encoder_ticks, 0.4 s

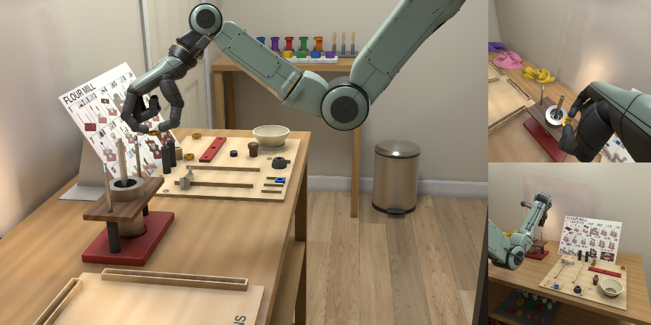R joints -40 29 98 25 -92 -3, 472 497 221, -26 18 -95, 53 85 2, 8, tips 23 36 129, 24 73 131, 8 54 76, -13 52 67. Torso joints 741. Base. Camera -524 1048 582, 73 -58 -36, -63 -77 -3
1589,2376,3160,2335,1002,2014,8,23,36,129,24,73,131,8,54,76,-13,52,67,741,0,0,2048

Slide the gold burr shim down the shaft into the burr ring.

1530,2472,3043,2314,1038,2029,0,23,45,125,26,64,127,8,54,75,-13,52,67,741,0,0,2048
